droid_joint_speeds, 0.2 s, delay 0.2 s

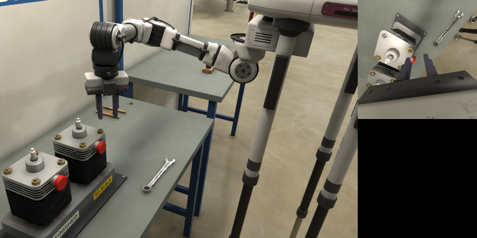R joints -9 103 -81 90 -77 98 148, 542 445 274, 1 0 -100, -72 -69 -1, 32. Torso joints 668. Base. Camera 100 1104 695, 28 -83 -48, -93 -36 8

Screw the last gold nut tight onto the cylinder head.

[0.63, -0.17, 0.03, 0.49, -0.08, -0.04, -0.68, 0.71, 0.000, 0.000, 0.000, 0.00]
